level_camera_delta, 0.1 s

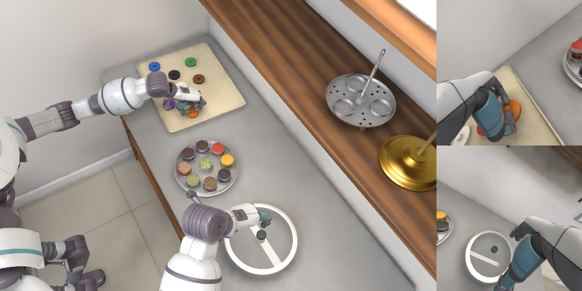R 62 1081 402, 0 100 0, 92 0 40, 119, tips 21 -14 152, 30 130 154, 6 130 155. L -118 1338 1049, 6 100 3, -92 7 -39, 6, tips 24 -38 133, 27 -74 135, 8 -54 93. Base. Camera 1353, 0 84 54, 100 0 0

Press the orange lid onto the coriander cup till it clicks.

R500500500 L500501500500500500495t500496500i501505500m500499500 B500500500
